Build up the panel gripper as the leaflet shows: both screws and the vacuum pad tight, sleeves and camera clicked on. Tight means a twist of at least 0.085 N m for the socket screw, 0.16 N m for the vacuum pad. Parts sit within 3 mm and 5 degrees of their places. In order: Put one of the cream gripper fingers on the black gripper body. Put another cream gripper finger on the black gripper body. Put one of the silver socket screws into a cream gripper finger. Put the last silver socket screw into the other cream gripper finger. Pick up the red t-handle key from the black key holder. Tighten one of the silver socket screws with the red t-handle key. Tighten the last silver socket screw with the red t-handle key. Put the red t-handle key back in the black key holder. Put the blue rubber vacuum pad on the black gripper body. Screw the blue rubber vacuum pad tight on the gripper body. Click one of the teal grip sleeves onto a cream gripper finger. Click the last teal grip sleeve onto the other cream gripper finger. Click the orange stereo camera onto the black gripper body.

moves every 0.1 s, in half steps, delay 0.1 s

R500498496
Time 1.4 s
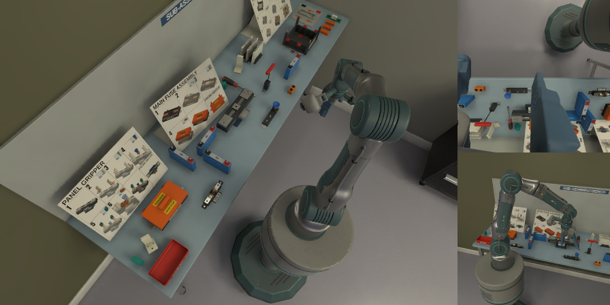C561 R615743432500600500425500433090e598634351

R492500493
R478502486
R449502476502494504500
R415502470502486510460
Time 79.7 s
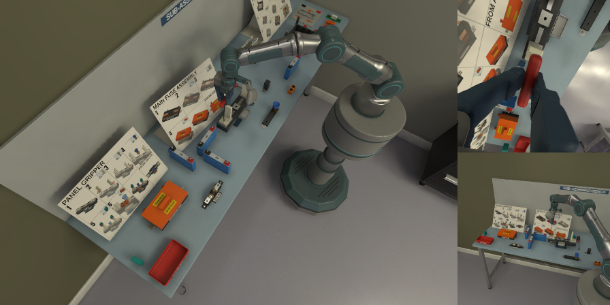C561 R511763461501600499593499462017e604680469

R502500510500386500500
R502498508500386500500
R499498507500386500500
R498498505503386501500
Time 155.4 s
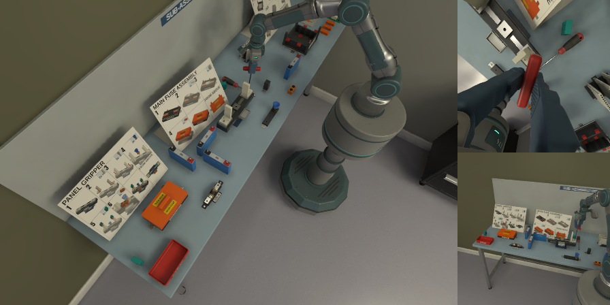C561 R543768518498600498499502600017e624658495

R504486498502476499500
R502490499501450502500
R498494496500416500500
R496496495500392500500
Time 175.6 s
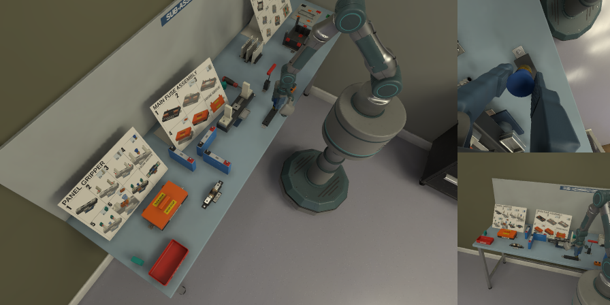C561 R584812495500600500529500404035e621660488

R445436497500416500500
R435440498500400500500
R428446498500398500500
R424454498500398500500
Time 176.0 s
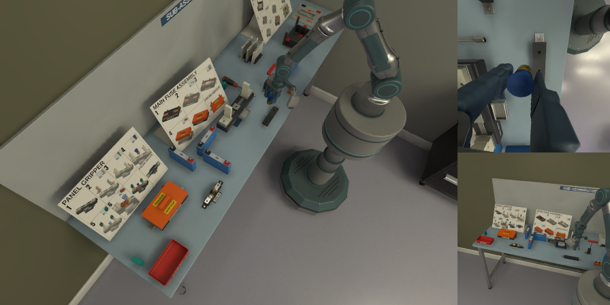C561 R574799495500600500572500431035e626655486

R421458497502398499500
R420464498503398501500
R419468496501398502500
R417476497501398502500
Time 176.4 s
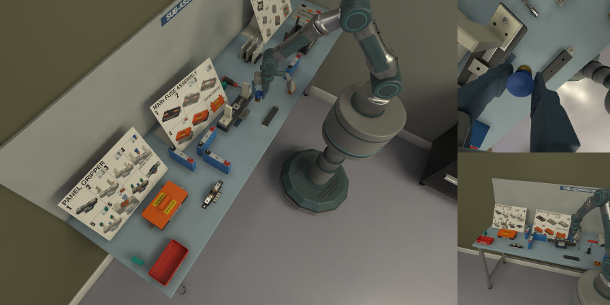C561 R557791494501600500600499497035e622658485

R414480496501398502500
R414492496501400502500
R421504497501406502500
R437518499499424503500
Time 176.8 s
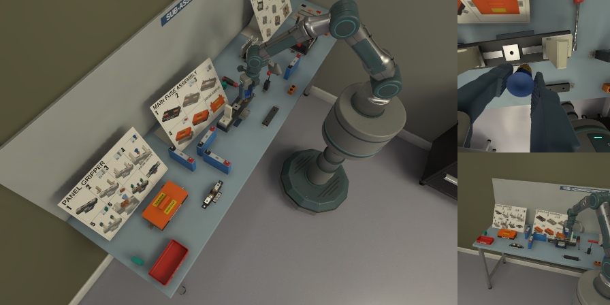C561 R539788494501600500577499564035e614666484

R457528498499446503500
R479526499500472504500
R494518501
R503506501501500502500
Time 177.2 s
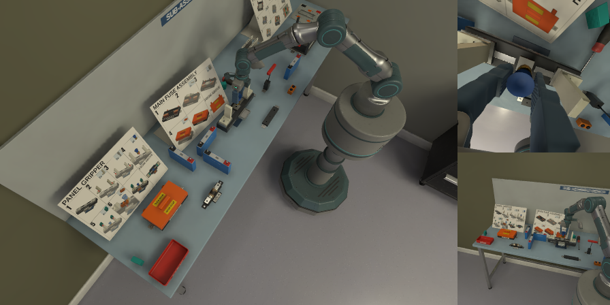C561 R529793494501600500544500590035e607675484

hold
hold
R502498499
R502502499
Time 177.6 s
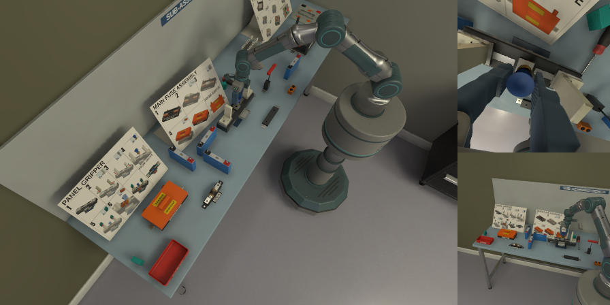C561 R529794494500600500544500590035e607676484

R502506499
R502508499
R501508497
R503508496
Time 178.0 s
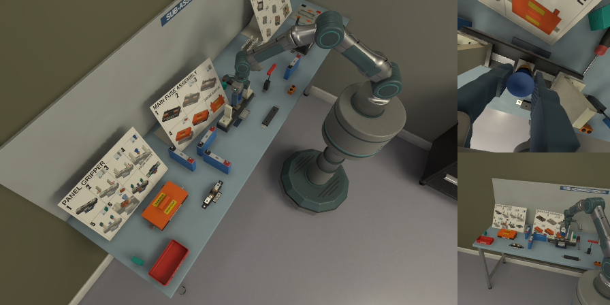C561 R528796494500600500544500590035e606677484

R504508498
R503508501
R503508501
R502504499
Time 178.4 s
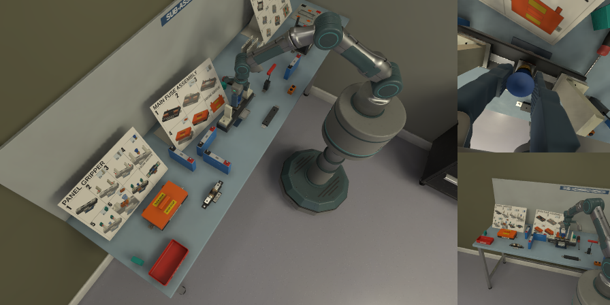C561 R528799494500600500544500590035e605678484

R503496501
hold
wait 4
R505496497500524500500
R509498496500552500500
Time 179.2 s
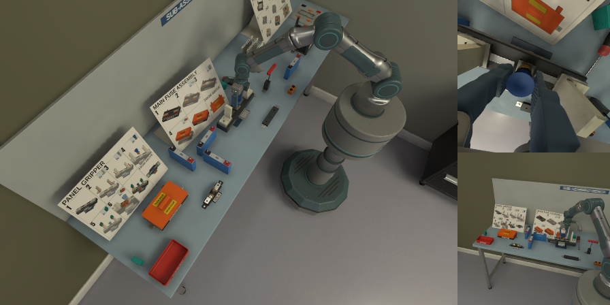C561 R528799494500600500545500589035e605678484

R512498492501584502500
R513498490500608500500
R513498485500620500500
R508498483498622501500
